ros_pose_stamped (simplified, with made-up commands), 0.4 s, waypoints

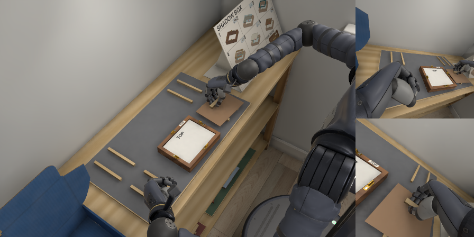R 531 -69 840, 0 9 -100, 100 1 0, 11, tips 16 32 125, 21 58 125, 4 57 125, -13 55 122, -27 54 109. L 429 342 920, 0 -82 -57, -100 0 0, 0, tips 25 -46 84, 17 -50 125, 6 -44 76, -9 -40 70, -23 -39 64. Camera 93 712 1789, 41 -51 -76, -81 -59 -4
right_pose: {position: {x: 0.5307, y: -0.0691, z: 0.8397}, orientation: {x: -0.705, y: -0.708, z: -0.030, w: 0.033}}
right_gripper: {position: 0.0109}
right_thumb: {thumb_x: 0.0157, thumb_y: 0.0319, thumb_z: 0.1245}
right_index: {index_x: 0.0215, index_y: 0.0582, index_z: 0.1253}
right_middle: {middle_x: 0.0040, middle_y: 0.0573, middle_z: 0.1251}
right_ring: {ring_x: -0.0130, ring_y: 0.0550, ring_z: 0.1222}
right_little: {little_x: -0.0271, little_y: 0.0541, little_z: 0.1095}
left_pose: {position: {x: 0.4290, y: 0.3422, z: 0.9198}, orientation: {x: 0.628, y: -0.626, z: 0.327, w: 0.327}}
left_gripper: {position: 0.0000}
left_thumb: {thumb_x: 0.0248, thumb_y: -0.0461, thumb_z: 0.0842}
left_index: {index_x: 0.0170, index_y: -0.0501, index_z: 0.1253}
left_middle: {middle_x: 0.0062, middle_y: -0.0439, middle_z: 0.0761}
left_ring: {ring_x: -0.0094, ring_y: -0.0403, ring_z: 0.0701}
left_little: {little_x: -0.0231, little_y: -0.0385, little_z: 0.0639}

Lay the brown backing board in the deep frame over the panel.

right_pose: {position: {x: 0.5308, y: -0.0683, z: 0.8502}, orientation: {x: -0.705, y: -0.708, z: -0.031, w: 0.033}}
right_gripper: {position: 0.0000}
right_thumb: {thumb_x: 0.0162, thumb_y: 0.0520, thumb_z: 0.1176}
right_index: {index_x: 0.0204, index_y: 0.0476, index_z: 0.1218}
right_middle: {middle_x: 0.0040, middle_y: 0.0528, middle_z: 0.1231}
right_ring: {ring_x: -0.0119, ring_y: 0.0515, ring_z: 0.1207}
right_little: {little_x: -0.0275, little_y: 0.0549, little_z: 0.1095}
left_pose: {position: {x: 0.4291, y: 0.3421, z: 0.9198}, orientation: {x: 0.630, y: -0.629, z: 0.323, w: 0.322}}
left_thumb: {thumb_x: 0.0216, thumb_y: -0.0448, thumb_z: 0.0808}
left_index: {index_x: 0.0170, index_y: -0.0479, index_z: 0.1242}
left_middle: {middle_x: 0.0065, middle_y: -0.0436, middle_z: 0.0749}
left_ring: {ring_x: -0.0095, ring_y: -0.0405, ring_z: 0.0663}
left_little: {little_x: -0.0221, little_y: -0.0385, little_z: 0.0600}
